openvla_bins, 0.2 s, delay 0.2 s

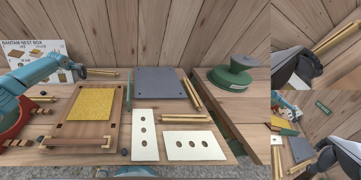R 399 -67 225, -13 49 86, -55 -76 35, 59, tips 15 10 124, 23 84 125, 7 84 125. L -381 -101 681, 0 67 74, 6 74 -67, 20, tips 16 -28 124, 24 -63 125, 7 -64 125. Base. Head 0 48. Camera 494, 0 -67 -74

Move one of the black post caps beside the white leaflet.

128 128 128 128 128 128 157 128 128 128 128 128 128 128 128 128 126 132 133 128 128 129 15 128 128 128 128 128 128 128 128 128 128 128 128 128 128
